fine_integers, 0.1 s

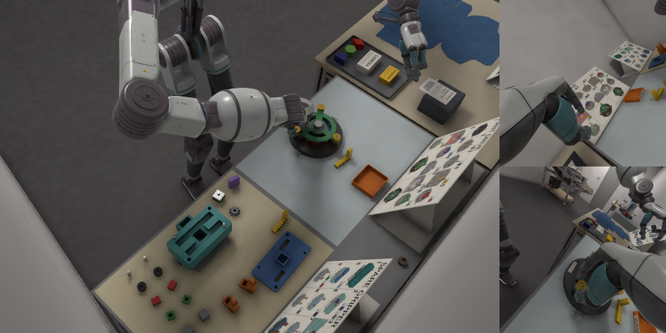R 497 6 927, -1 2 -100, -23 97 2, 19, tips 22 37 153, 34 76 155, 9 77 153. L 642 388 1048, 51 -22 -83, -69 47 -55, 18, tips 22 -31 153, 23 -85 155, 9 -54 92. Base. Camera 1150 -829 2249, -40 38 -83, 66 75 3
49651,589,92701,3586,-31166,-300,1911,2164,3708,15321,3373,7633,15458,893,7685,15349,64201,38831,104771,-13103,23748,-6530,1842,2161,-3081,15278,2251,-8537,15487,880,-5388,9224,0,0,0

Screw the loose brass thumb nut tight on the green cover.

49668,619,92713,3178,-31213,-301,271,2348,5402,14741,3197,6797,15193,891,7068,15107,64208,38840,104779,-13102,23746,-6531,1865,2172,-3060,15281,2276,-8592,15494,875,-5340,9217,-3,-2,0
